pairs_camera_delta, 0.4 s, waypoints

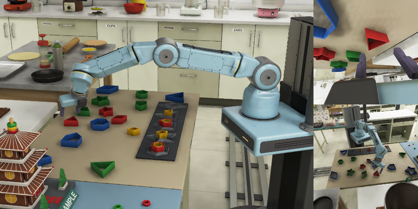R -328 23 1799, -23 71 67, -85 20 -50, 60. Base. Camera 1527, 0 -93 -36

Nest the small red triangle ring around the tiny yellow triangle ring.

position x=-6 y=+35 z=+11 rotation rx=+0.1 ry=+2.3 rz=+1.4 | base forward=+0 left=+0 turn_left=+0.0
